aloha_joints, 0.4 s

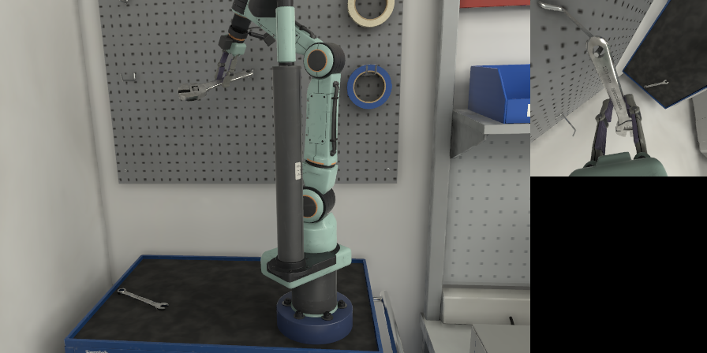R joints -25 -11 -5 74 61 80 -137, 293 20 1505, 53 5 -85, -84 -5 -53, 21. Camera -715 676 1556, 77 -59 -25, -62 -79 -3
[-0.438, -0.189, -0.091, 1.293, 1.064, 1.398, -2.390, 0.22]

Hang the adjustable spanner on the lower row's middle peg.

[-0.466, -0.299, 0.024, 1.574, 1.080, 1.108, -2.507, 0.13]
